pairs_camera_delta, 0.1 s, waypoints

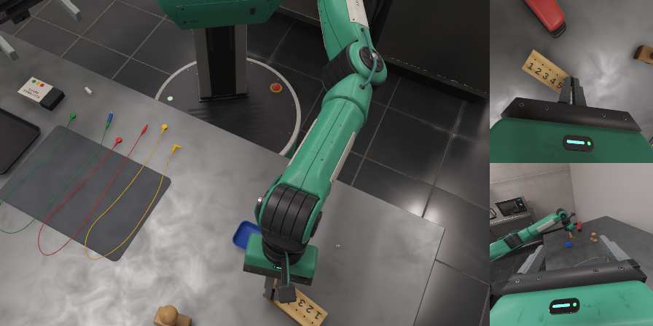R -323 -211 729, 70 68 -21, -70 62 -36, 110. L 50 224 797, -7 73 68, -98 -19 10, 5. Camera 839, 1 -49 -87

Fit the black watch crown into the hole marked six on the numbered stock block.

R: position x=+0 y=+0 z=+0 rotation rx=-0.1 ry=+0.0 rz=+0.0 | L: position x=+0 y=+2 z=+2 rotation rx=+0.2 ry=-0.1 rz=+0.0 grip=+2
